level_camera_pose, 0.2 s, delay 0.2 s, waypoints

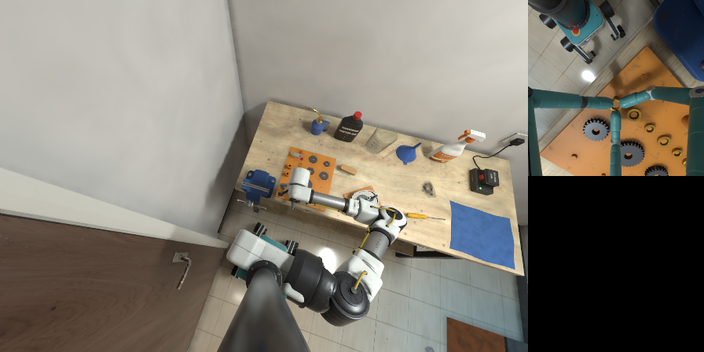R 147 1086 299, 0 100 0, 6 0 100, 12, tips 0 -11 166, 11 6 167, -12 6 167. Base. Camera 1096, 0 93 36, 100 0 0
R537772325500600500506500600012t500500500i500500500m500500500 B500500500

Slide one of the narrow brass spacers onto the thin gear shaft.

R540758325500600500506500600000t500503498i495497497m504498498 B500501500
